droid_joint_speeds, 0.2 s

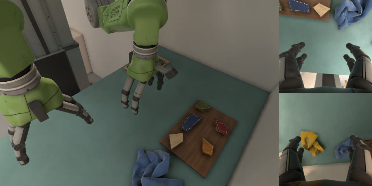R joints -15 -50 93 75 106 164 31, 370 -118 225, 0 0 -100, 0 100 0, 126, tips 18 -74 147, 18 74 147, -18 74 147, -18 -74 147. L joints -11 -45 87 71 118 151 -130, 390 137 190, -1 0 -100, 19 -98 0, 110, tips 18 63 147, 18 -63 147, -18 -63 147, -18 63 147. Torso joints 805. Base. Camera 639 -101 546, -53 47 -71, 66 75 0

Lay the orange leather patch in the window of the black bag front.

[0.00, -0.01, 0.00, 0.01, 0.00, 0.00, 0.00, 0.00, 0.000, 0.000, 0.000, 0.000, 0.000, 0.000, 0.000, 0.000, 0.000, 0.000, 0.000, 0.000, 0.24, 0.88, -0.78, -0.15, 0.12, -0.17, 1.11, 0.24, 0.000, -0.015, 0.001, 0.000, 0.040, 0.001, 0.000, 0.040, 0.001, 0.000, -0.040, 0.001, 0.000, 0.000, 0.000, 0.00]
